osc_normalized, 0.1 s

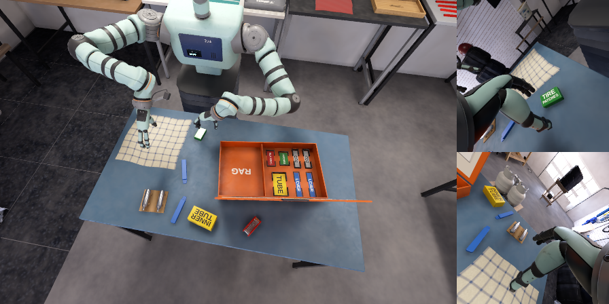R 557 -100 190, 0 0 -100, 100 0 0, 81, tips 13 -10 103, 18 89 104, 3 90 105. L 411 81 95, 0 0 -100, -4 100 0, 62, tips 13 -2 105, 18 -77 105, 4 -77 105. Base. Camera 961 256 879, -49 -7 -87, -17 99 2

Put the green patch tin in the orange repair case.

[0.000, -0.002, 0.000, 0.000, 0.000, 0.000, -1.00, 0.000, 0.000, 0.000, 0.000, 0.000, 0.000, 0.000, 0.000, 0.000, -0.014, -0.064, -0.062, 0.004, 0.003, -0.106, -0.55, 0.000, 0.000, 0.000, 0.000, 0.000, 0.000, 0.000, 0.000, 0.000, 0.000, 0.000, 0.000]
